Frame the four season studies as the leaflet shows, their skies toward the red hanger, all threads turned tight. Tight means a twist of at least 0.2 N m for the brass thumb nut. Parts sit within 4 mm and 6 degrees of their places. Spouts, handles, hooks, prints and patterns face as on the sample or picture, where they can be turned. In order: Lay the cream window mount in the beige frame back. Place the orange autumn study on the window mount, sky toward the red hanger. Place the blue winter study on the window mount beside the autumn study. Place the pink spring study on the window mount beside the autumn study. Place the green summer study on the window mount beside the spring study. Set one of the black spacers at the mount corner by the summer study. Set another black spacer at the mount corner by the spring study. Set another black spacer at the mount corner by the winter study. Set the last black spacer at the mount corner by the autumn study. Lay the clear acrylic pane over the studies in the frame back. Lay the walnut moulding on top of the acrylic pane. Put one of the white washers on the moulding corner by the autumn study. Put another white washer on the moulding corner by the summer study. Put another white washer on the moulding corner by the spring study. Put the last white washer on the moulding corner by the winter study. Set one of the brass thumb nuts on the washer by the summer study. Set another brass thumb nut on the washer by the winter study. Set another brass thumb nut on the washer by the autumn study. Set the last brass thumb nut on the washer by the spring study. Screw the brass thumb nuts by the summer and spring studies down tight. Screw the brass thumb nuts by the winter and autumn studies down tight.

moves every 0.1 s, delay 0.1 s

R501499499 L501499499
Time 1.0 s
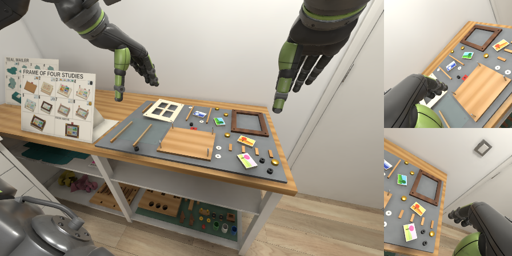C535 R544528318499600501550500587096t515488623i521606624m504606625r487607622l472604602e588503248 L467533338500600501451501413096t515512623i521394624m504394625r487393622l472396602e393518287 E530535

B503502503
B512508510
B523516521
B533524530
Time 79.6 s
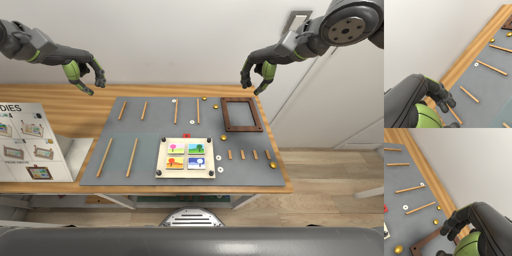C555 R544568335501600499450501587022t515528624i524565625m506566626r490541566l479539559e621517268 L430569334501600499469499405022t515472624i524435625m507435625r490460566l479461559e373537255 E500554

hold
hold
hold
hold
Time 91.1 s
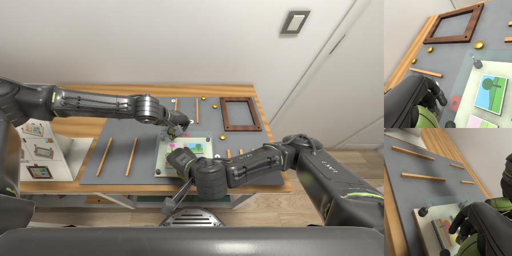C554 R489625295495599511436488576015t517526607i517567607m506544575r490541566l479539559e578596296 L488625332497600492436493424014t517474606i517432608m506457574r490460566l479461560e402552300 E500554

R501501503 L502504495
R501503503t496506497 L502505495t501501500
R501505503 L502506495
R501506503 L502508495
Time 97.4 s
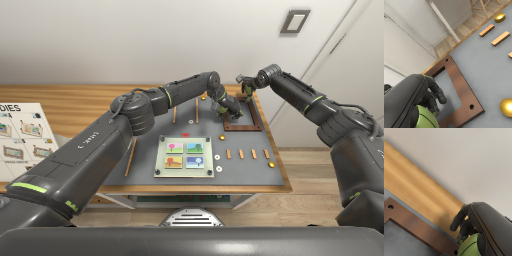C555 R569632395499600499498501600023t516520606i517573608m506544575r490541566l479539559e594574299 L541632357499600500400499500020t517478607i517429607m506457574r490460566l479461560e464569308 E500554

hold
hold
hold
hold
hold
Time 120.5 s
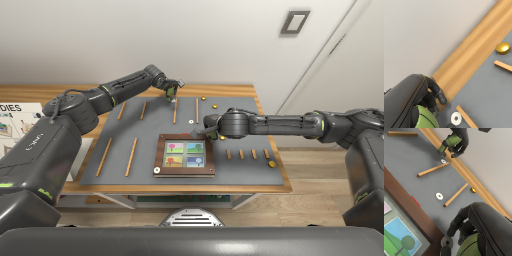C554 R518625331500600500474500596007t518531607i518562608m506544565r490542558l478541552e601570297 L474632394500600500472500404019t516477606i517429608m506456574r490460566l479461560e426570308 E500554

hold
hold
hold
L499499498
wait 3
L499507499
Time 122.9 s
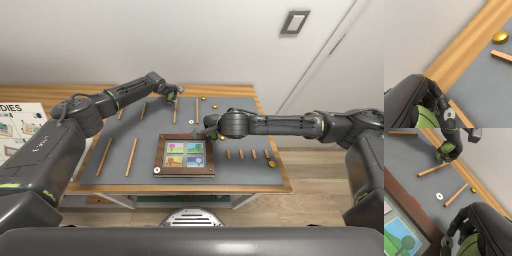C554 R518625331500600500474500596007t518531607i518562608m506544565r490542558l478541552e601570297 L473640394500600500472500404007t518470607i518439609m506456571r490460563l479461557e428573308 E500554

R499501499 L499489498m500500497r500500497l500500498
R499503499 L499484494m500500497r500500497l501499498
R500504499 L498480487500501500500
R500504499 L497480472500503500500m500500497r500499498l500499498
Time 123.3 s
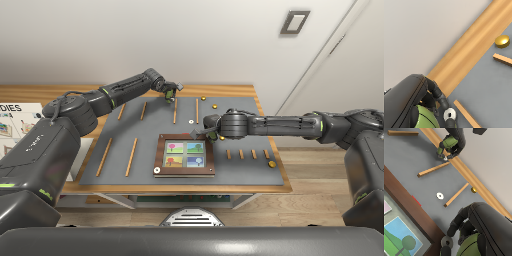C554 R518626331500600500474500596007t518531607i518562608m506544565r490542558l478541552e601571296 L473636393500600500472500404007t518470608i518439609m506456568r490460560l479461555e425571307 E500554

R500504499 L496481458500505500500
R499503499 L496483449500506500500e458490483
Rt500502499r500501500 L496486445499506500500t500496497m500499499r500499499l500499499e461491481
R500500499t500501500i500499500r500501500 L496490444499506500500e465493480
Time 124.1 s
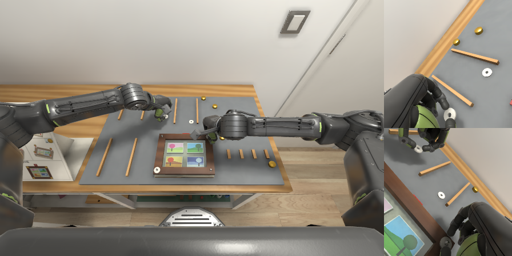C554 R518626332500600500473500596010t518529607i518564608m506544565r490541558l479541552e601571296 L470624352500600501457501410007t518470607i518439609m506455564r490458557l478459552e395565293 E500554

R484486523500493500500m500500506r500500504l501497503e486490512 L496500449499505500500
R477496534500491500500m500500506r500499503l500499505e479495515 L498503461499504500500
R473506541501491500500m500500506r500500502e473500516 L498505474499503500500
R473514540501491500500r500500502l500500502e470504515 L499504486
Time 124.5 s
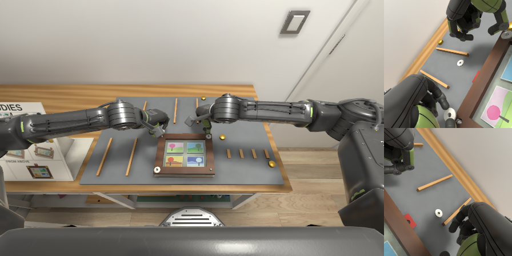C554 R512623341500600499465501594019t517523607i517570608m506544570r490541561l479539555e596567302 L469624335500600501452501412007t518470607i518439609m506455564r490458557l478459552e387565285 E500554

R476517536501491500500r500500502l501499502
R483516527501493501500r500500502l501499502
R489513517501495501500r500500502
R495508507r500500502l500500501
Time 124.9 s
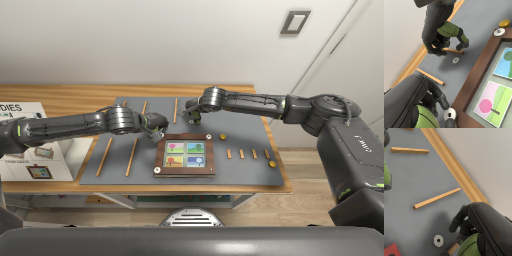C554 R501630357500600500453500588019t517523607i517571608m506544574r490541563l479539558e584569306 L469625331500600500451500413007t518470607i518439609m506455564r490458557l478459552e386565282 E500554

Rr500500502
Rr500500502 L501499499
R501499499500500500500
hold
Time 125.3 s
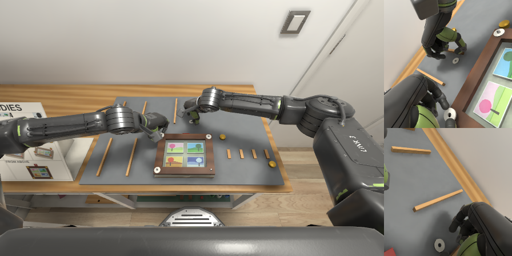C554 R500631358500600500451500587019t517523607i517571608m506544574r490540566l478539559e582570307 L469625331500600500451500413007t518470607i518439609m506455564r490458557l478459552e386565283 E500554

hold
hold
L501499499
L502499499
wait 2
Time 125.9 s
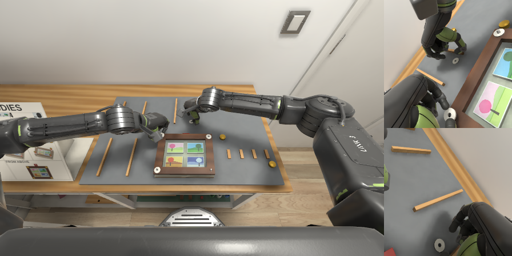C554 R500631358500600500451500587019t517523607i517571608m506544574r490540566l479539559e582570307 L469625331500600500451500413007t518470607i518439609m506455564r490458557l478459552e386565283 E500554

hold
R501508500 L501499501
R501516501 L500499502
R501518500
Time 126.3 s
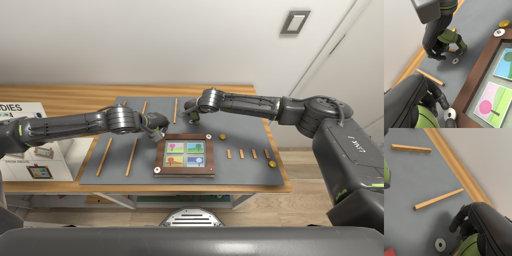C554 R500634359500600500451500587019t517523607i517571608m506544574r490540566l479539559e582571307 L469625331500600500451500413007t518470607i518439609m506455564r490458557l478459552e386566283 E500554

R501514499t501505500i500494500 L500500500t498496497
R500508499 L501501499
R500503499 L501502499
Rt500502500i501494500 L501502499
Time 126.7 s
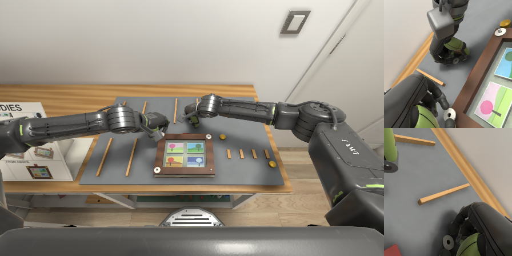C554 R500639359500600500451500587013t518527607i517566608m506544574r490540566l479539559e581574306 L469626332500600500451500413007t517470607i518439609m506455564r490458557l478459552e386566283 E500554

Rt500501500 L501504499
Rt500502500i501494500 L501505499t500497497
Rt500503500i501495500 L501504499m500500501l500500501
Rt500504500i500495500 L501502499
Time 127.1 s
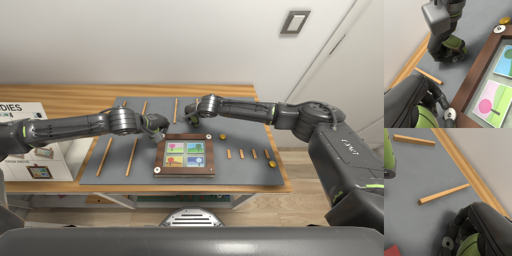C554 R500639359500600500451500587008t518529607i518561608m506544574r490540566l479539559e581575306 L469628332500600500451500413007t516470607i518439609m506455564r490458557l478459552e386567283 E500554

Rt500500499i500498499 L501501499t500498498i501505498
Rt500503497i500496497m500500499r500500498l500501499 Lt500499499i500502499m500500499l500500499
R501499499i501496497m500500497r500500497l501500497 Lt500501500i500499500m500500499l500500499
R501493498500499500500t500505498i501495498l501501497 L500493499t500504500i500497500
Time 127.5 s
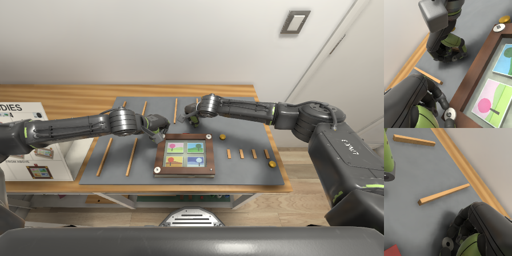C554 R500639359500600500451500587008t518529607i518560608m506544573r490540565l478539559e581575306 L469628332500600500451500413007t517470607i518439609m506455565r490458558l478459552e386567283 E500554

R502485496500497500500m500500497r500500497 L498486499500499500500t499506502i499494500
R505477487500493500500m500500497r500500497l501501498e513484500 L489480500500497500500t500504500i499493499m500501504r500501504l501501503
R507472476500488500500t500503498i501494497m500500497l500500498 L478477500500496500500t500501499m500500506l500501503
R510471464500485501500m500500497r500500497l500500498 L465476500500494500500t501499498i500498499m500500506l501502505
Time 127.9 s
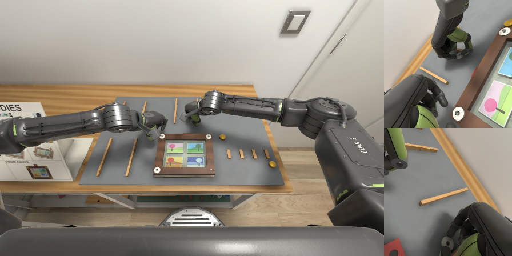C554 R501633355500600500445500584007t518530607i518561609m507544569r490540562l479540555e583571306 L465623332500600500453500412015t516475608i517433609m506456566r490459559l478459553e385565281 E500554

R513475455500483501500 L457477501500493500500m500500506r500500502l500500503
R515480450499483500500m500500497r500501498l500501498 L454479502500493500500r500500502l500500503
R515483449499483500500e529485485 L453482502500493500500i500501500r500500502l500500502
R515487448499482500500 L452484502500493501500m500500501r500500502
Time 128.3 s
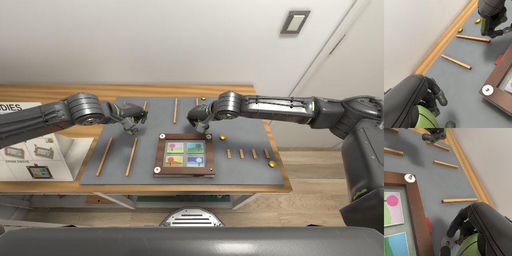C554 R507623337500600501427500568007t518530607i518561609m507544566r490541559l479540553e597565301 L447613333501600500462500407015t517474606i517432608m506456573r490459563l478460557e375558269 E500554

R516490447499482500500t499503498m500501499r500501499l500501499 L452485502500493501500r500500502
R516494447499482500500 L454488502500493500500r500500502l501500501
R516496447499483500500 L458491502500494500500
R515501449499484500500 L468496501500495500500r500501501
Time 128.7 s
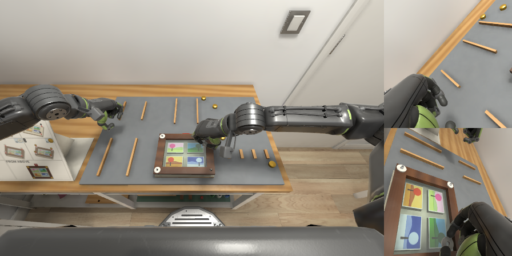C554 R513619315500600501411500546008t518530607i518561609m507545564r490542558l478541552e608561294 L426608334500600500472500404014t517474606i517433608m506456574r490459565l479460559e370554254 E500554

R513506454499484500500e516497484 L478499500l500501501
R510510467499487500500 L490500500500498501500
R506512480500492501500 L497500500
R503509490500496501500
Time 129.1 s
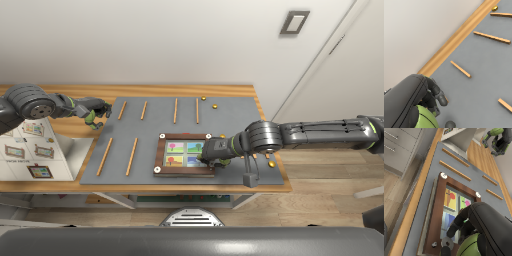C554 R518623299500600500404500527008t518530607i518561609m507545564r490542558l478541552e615560287 L418608334500600500476500403014t517474606i517433608m506456574r490460566l479461560e368553249 E500554

L501499499500500500500
hold
hold
R499500498
R497502497
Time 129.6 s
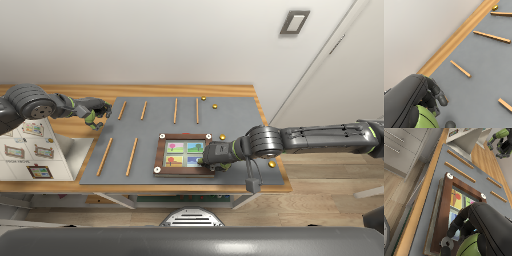C554 R518624297499600500403499525008t518530607i518561609m507545564r490542558l478541552e616562285 L418608334500600500476500403014t517474606i517433608m506456574r490460566l479461560e368553249 E500554

hold
R500502499
hold
R501502499
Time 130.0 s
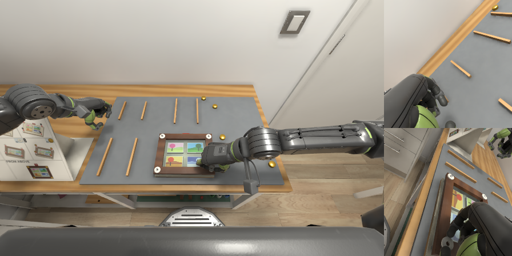C554 R517625296499600500403499525008t518530607i518561609m507545564r490542558l478541552e616563286 L418608334500600500476500403014t517474606i517433608m506456574r490460566l479461560e368553249 E500554

R501503499
R501504499
R500504499
R500504499
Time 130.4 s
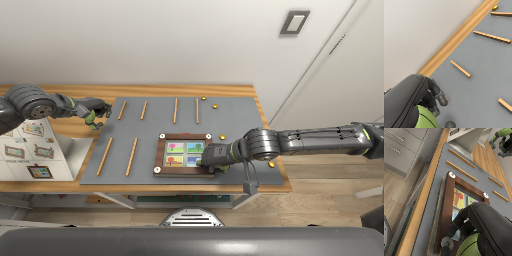C554 R517627296500600500403499526008t518530607i518561609m507545564r490542558l478541552e615564286 L418608334500600500476500403014t517474606i517433608m506456574r490460566l479461560e368553249 E500554

R501503499
Rt499502498i501495497
R501501499t500501499i501498499
R500500499t500499500i500501500
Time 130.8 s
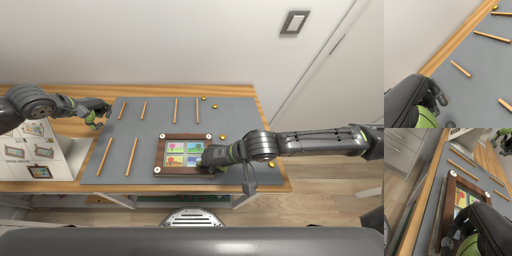C554 R517628296500600500403499525008t518530607i518561609m507545564r490542558l478541552e615565286 L418608334500600500476500403014t517474606i517433608m506456574r490460566l479461560e368553249 E500554

R501494499t500496501i499503500
R502487501500502500500t500499500i499501500
R504485507500506500500t499492500i499510500m500499503r500500502l500499502
R507485515500511500500t499493500i499510499m500499506r500499505l501498503
